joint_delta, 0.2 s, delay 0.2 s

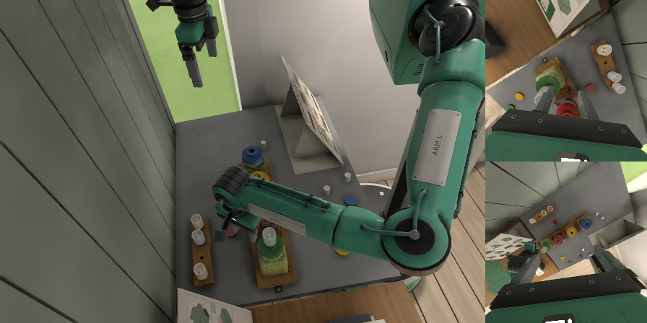R joints 120 -13 -110 57 129 -86 75, 593 187 613, 1 0 -100, -20 -98 0, 110. L joints 44 62 -58 98 69 -83 -89, 543 421 246, 0 0 -100, 86 -51 0, 48. Torso joints 889. Base. Camera 430 874 1062, 11 -65 -75, -99 -2 -13

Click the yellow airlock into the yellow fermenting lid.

R501501500503500501502500 L537363484249463540382500 B500500500
